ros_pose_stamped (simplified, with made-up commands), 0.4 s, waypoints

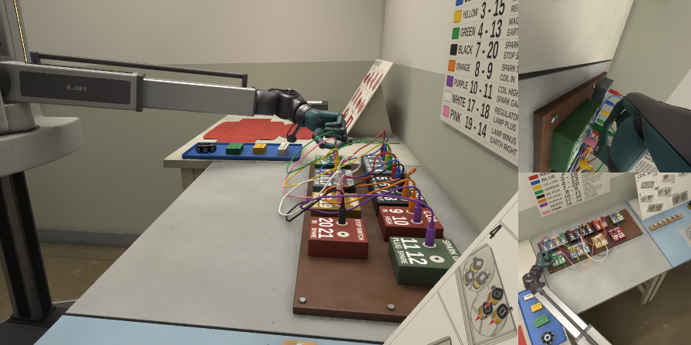R 889 147 70, 21 -91 -36, 97 23 -2, 0, tips 18 37 104, 19 56 103, 7 33 70, -8 29 64, -17 31 57. Base. Camera 896 -839 314, -20 93 -30, 98 20 -2
pose: {position: {x: 0.8895, y: 0.1466, z: 0.0696}, orientation: {x: 0.506, y: 0.652, z: -0.358, w: 0.436}}
gripper: {position: 0.0000}
thumb: {thumb_x: 0.0181, thumb_y: 0.0372, thumb_z: 0.1042}
index: {index_x: 0.0193, index_y: 0.0561, index_z: 0.1028}
middle: {middle_x: 0.0070, middle_y: 0.0326, middle_z: 0.0704}
ring: {ring_x: -0.0078, ring_y: 0.0292, ring_z: 0.0642}
little: {little_x: -0.0172, little_y: 0.0306, little_z: 0.0568}
base: {forward: 0.0000, left: 0.0000, turn_left: 0.000}

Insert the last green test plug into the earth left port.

pose: {position: {x: 0.8893, y: 0.1443, z: 0.0613}, orientation: {x: 0.511, y: 0.665, z: -0.351, w: 0.418}}
thumb: {thumb_x: 0.0212, thumb_y: 0.0580, thumb_z: 0.0881}
index: {index_x: 0.0233, index_y: 0.0395, index_z: 0.0903}
middle: {middle_x: 0.0070, middle_y: 0.0326, middle_z: 0.0710}
ring: {ring_x: -0.0087, ring_y: 0.0288, ring_z: 0.0632}
little: {little_x: -0.0164, little_y: 0.0307, little_z: 0.0576}
base: {forward: -0.0002, left: 0.0001, turn_left: 0.000}
